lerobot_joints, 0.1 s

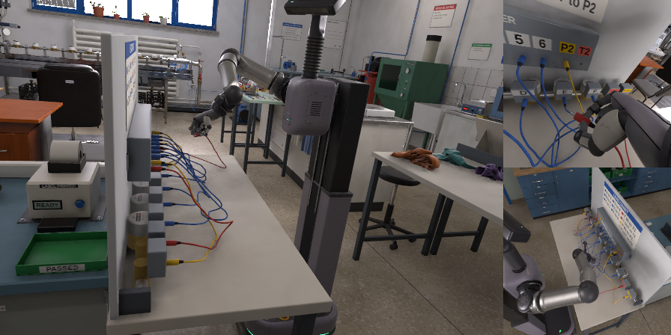R joints 115 22 64 118 62 74 -25, 478 47 1025, 24 41 -88, 75 -65 -10, 2, tips 15 28 90, 16 47 91, 5 38 52, -8 36 47. Torso joints 820. Base. Camera 642 1286 1352, -28 -90 -32, -96 26 10
{"j1.pos": 115.4, "j2.pos": 21.7, "j3.pos": 64.2, "j4.pos": 118.4, "j5.pos": 62.5, "j6.pos": 74.0, "j7.pos": -25.1, "grip.pos": 2, "thumb_x.pos": 14.8, "thumb_y.pos": 28.5, "thumb_z.pos": 89.6, "index_x.pos": 15.8, "index_y.pos": 47.2, "index_z.pos": 91.4, "middle_x.pos": 5.1, "middle_y.pos": 38.4, "middle_z.pos": 52.4, "ring_x.pos": -8.2, "ring_y.pos": 35.9, "ring_z.pos": 46.9, "t1.pos": 820.2, "forward.pos": 0.0, "left.pos": 0.0, "turn_left.pos": 0.0}

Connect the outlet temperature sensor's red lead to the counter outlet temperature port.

{"j1.pos": 117.1, "j2.pos": 19.4, "j3.pos": 66.9, "j4.pos": 110.2, "j5.pos": 71.7, "j6.pos": 79.5, "j7.pos": -24.9, "grip.pos": 0, "thumb_x.pos": 16.9, "thumb_y.pos": 43.5, "thumb_z.pos": 81.4, "index_x.pos": 18.8, "index_y.pos": 31.5, "index_z.pos": 80.4, "middle_x.pos": 5.2, "middle_y.pos": 38.4, "middle_z.pos": 52.3, "ring_x.pos": -8.1, "ring_y.pos": 36.0, "ring_z.pos": 46.8, "t1.pos": 820.2, "forward.pos": 0.0, "left.pos": 0.0, "turn_left.pos": 0.0}
